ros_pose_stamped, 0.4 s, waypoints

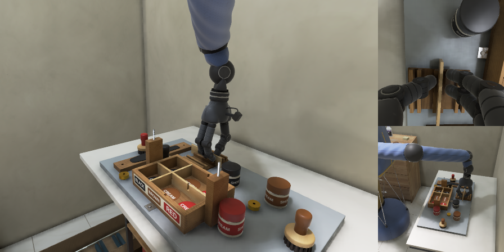R 910 -100 69, -6 -1 -100, -100 -5 7, 15, tips 0 -20 177, 15 18 178, -15 18 178. Base. Camera 445 -565 376, 58 75 -31, 80 -60 3
pose: {position: {x: 0.9105, y: -0.1000, z: 0.0686}, orientation: {x: 0.726, y: -0.687, z: -0.019, w: 0.027}}
gripper: {position: 0.0151}
thumb: {thumb_x: 0.0000, thumb_y: -0.0196, thumb_z: 0.1767}
index: {index_x: 0.0152, index_y: 0.0179, index_z: 0.1778}
middle: {middle_x: -0.0152, middle_y: 0.0182, middle_z: 0.1782}
base: {forward: 0.0000, left: 0.0000, turn_left: 0.000}

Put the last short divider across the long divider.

pose: {position: {x: 0.9111, y: -0.1005, z: 0.0649}, orientation: {x: 0.726, y: -0.687, z: -0.020, w: 0.023}}
gripper: {position: 0.0064}
thumb: {thumb_x: 0.0000, thumb_y: -0.0146, thumb_z: 0.1768}
index: {index_x: 0.0152, index_y: 0.0139, index_z: 0.1778}
middle: {middle_x: -0.0152, middle_y: 0.0132, middle_z: 0.1782}
